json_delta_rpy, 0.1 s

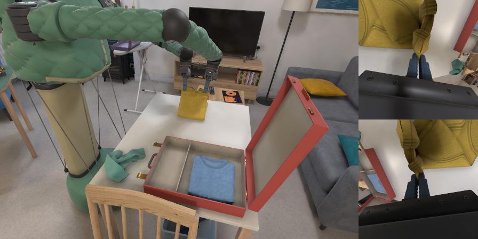R 736 156 141, -12 -48 -87, 2 87 -49, 5. L 613 155 141, 11 -48 -87, -1 -87 48, 5. Base. Camera 815 -924 668, -17 81 -57, 97 23 3

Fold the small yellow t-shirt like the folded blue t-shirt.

{"right": {"position": {"x": 0.1, "y": 9.8, "z": -8.9}, "rotation": {"roll": -1.1, "pitch": 0.1, "yaw": -0.1}, "grip": 0.04}, "left": {"position": {"x": -0.1, "y": 9.7, "z": -8.9}, "rotation": {"roll": -1.3, "pitch": -0.1, "yaw": -0.1}, "grip": 0.04}}
